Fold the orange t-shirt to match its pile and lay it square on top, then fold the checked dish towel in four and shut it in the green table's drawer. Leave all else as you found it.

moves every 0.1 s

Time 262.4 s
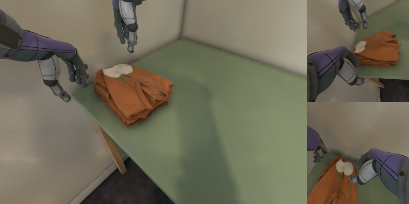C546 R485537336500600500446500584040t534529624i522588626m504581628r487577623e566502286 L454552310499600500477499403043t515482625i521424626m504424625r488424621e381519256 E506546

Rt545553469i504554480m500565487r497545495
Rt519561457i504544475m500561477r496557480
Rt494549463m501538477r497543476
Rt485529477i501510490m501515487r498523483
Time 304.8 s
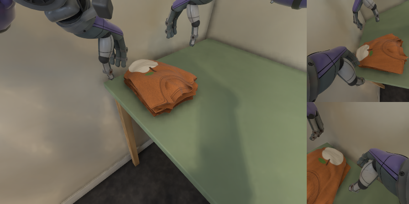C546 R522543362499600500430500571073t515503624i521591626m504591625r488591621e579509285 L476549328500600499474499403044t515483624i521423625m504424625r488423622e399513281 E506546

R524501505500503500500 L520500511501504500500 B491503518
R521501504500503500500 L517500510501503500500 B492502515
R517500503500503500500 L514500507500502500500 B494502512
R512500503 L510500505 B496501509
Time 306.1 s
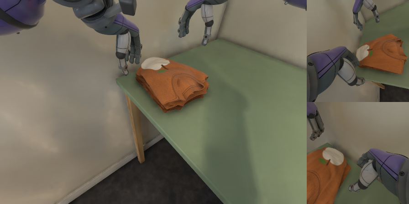C546 R531543364499600500433500574073t515503624i521591626m504591625r488591621e582511283 L484549332500600500469500405044t515483624i521423625m504424625r488423622e405513285 E506546

Re500498499 Le500498500
Re500495499 Le500495499
Re500494499 Le499493498
R500502500e500494499 L500501500e499492498
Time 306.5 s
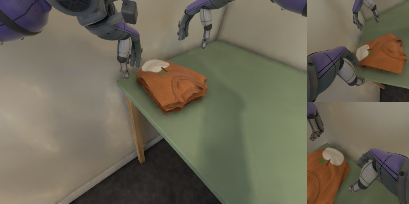C546 R531547365499600500433499574073t515503624i521591626m504591625r488591621e582512284 L484553333500600500469500405044t515483624i521423625m504424625r488423622e405515286 E506546

Re500493499 Le499492498
Re500492498 Le500492499
Re500492498 Le500490498
Re500491498 Le499489498
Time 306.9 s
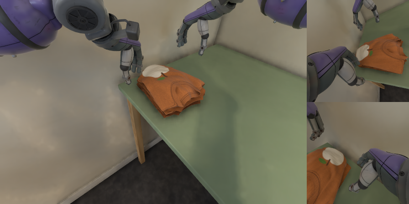C546 R531553366499600500433500574073t515503624i521591626m504591625r488591621e582516285 L484560334500600500469500405044t515483624i521423625m504424625r488423622e405518287 E506546

Re499491499 L500501500e500489499
Re499490498 Le500489498
Re499489498 Le500488498
Re499489498 Le500488498
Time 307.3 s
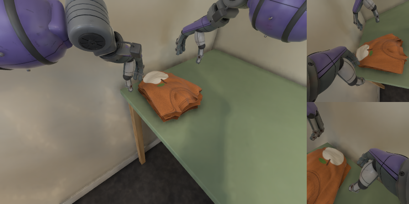C546 R531563368499600500433500574073t515503624i521591626m504591625r488591621e582521286 L485569336500600500469500405044t515483624i521423625m504424625r488423622e405522288 E506546

Re498488498 Le500487498
Re498489499 Le501487498
Re498488498 Le501486498
Re497489499 Le501487498
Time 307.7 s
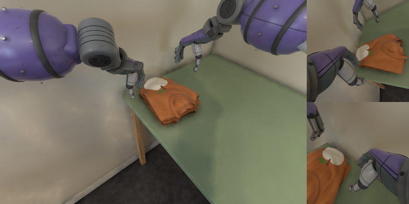C546 R531572370499600500433500574073t515503624i521591626m504591625r488591621e582526288 L485579338500600500469500405044t515483624i521423625m504424625r488423622e405526289 E506546

Re497489499 Le501487498
Re497490499 Le501488498
Re497491499 Le501490499
R500499500e497492499 L500499500e501490498
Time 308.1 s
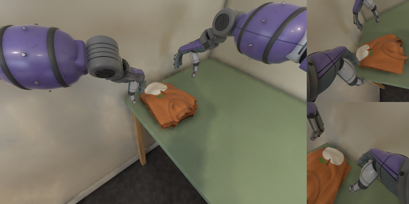C546 R532580372499600500433500574073t515503624i521591626m504591625r488591621e580529289 L485586340500600500469500405044t515483624i521423625m504424625r488423622e406529290 E506546

Re497493499 Le501492499
Re497493499 L500498500e501492499
R500500500e497496499 Le501495499
Re497496500
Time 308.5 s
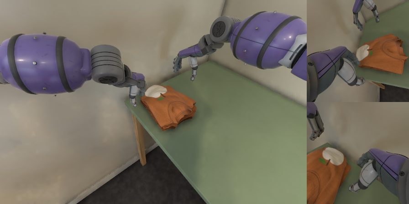C546 R532584373499600500433500574073t515503624i521591626m504591625r488591621e579531290 L485591341500600500469500405044t515483624i521423625m504424625r488423622e407530291 E506546

R500499500 L500499500
hold
hold
L500499500
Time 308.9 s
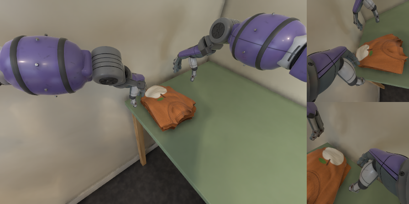C546 R532585374499600500433500574073t515503624i521591626m504591625r488591621e579532290 L485592342500600500469500405044t515483624i521423625m504424625r488423622e407531291 E506546

hold
hold
R501500498t500502500r500499500 L502500499500499500500
R501501496t500503500i500498500m500497500r500497500 L505500498t500499500r500501500
R502502494t500505500m500499500 L509500496500498500500t501495500i500503500m500501500
